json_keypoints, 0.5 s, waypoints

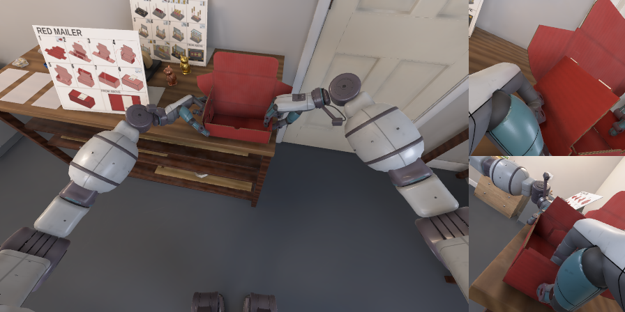R 694 -123 826, 6 37 -93, 13 92 37, 0, tips 22 46 152, 24 72 154, 9 56 78. L 726 107 825, -13 -89 -43, -98 19 -10, 83, tips 25 17 150, 32 -45 82, 10 -128 154. Base. Camera 215 2 1344, 54 2 -84, 3 -100 0
{"right": {"points": [687.0, -166.7, 937.3, 692.8, -131.7, 822.2, 695.4, -113.4, 829.7], "thumb": [22.2, 46.0, 151.5], "index": [24.2, 71.9, 154.0], "middle": [9.0, 55.8, 78.4]}, "left": {"points": [742.1, 214.4, 876.5, 676.1, 117.1, 819.7, 776.4, 97.4, 830.0], "thumb": [24.8, 16.8, 150.5], "index": [31.7, -44.5, 81.9], "middle": [10.0, -128.2, 154.4]}, "base": [0.0, 0.0, 0.000]}

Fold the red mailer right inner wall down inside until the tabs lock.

{"right": {"points": [687.0, -165.8, 916.0, 692.6, -130.8, 800.9, 695.2, -112.4, 808.4], "thumb": [22.2, 52.0, 150.5], "index": [25.2, 65.4, 152.0], "middle": [8.9, 55.5, 78.9]}, "left": {"points": [742.9, 213.9, 875.8, 683.4, 115.5, 820.0, 769.3, 98.2, 828.3], "thumb": [25.7, 14.5, 151.4], "index": [31.7, -44.4, 81.9], "middle": [9.8, -120.0, 155.6]}, "base": [-0.1, 0.0, 0.000]}
